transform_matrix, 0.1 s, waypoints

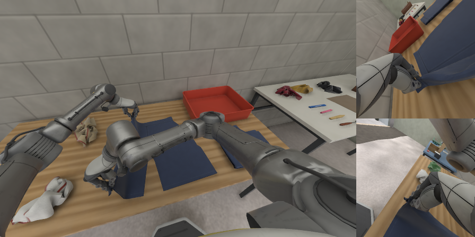R 344 191 155, -13 1 -99, 0 100 0, 0, tips 17 41 135, 26 53 135, 8 52 136, -11 51 131. L 768 125 107, 11 1 -99, -11 99 0, 1, tips 17 -41 134, 24 -59 136, 6 -58 136, -11 -51 132. Base. Head -14 43. Camera 137 -19 631, 70 -18 -69, -25 -97 0
right matrix: -0.992 0.005 -0.129 0.344 0.004 1.000 0.005 0.191 0.129 0.005 -0.992 0.155; gripper: 0.000; thumb: 0.017 0.041 0.135; index: 0.026 0.053 0.135; middle: 0.008 0.052 0.136; ring: -0.011 0.051 0.131
left matrix: -0.988 -0.109 0.107 0.768 -0.109 0.994 0.008 0.125 -0.107 -0.003 -0.994 0.107; gripper: 0.001; thumb: 0.017 -0.041 0.134; index: 0.024 -0.059 0.136; middle: 0.006 -0.058 0.136; ring: -0.011 -0.051 0.132
base: 0.000 0.000 0.000
head: -0.248 0.753

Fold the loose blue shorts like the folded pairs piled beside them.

right matrix: -0.988 0.005 -0.153 0.345 0.005 1.000 -0.001 0.151 0.153 -0.002 -0.988 0.176; thumb: 0.022 0.077 0.117; index: 0.019 0.033 0.125; middle: 0.005 0.043 0.130; ring: -0.011 0.052 0.131
left matrix: -0.985 -0.121 0.120 0.769 -0.121 0.993 0.012 0.107 -0.121 -0.003 -0.993 0.118; gripper: 0.000; thumb: 0.021 -0.076 0.117; index: 0.021 -0.038 0.126; middle: 0.006 -0.047 0.130; ring: -0.011 -0.052 0.132
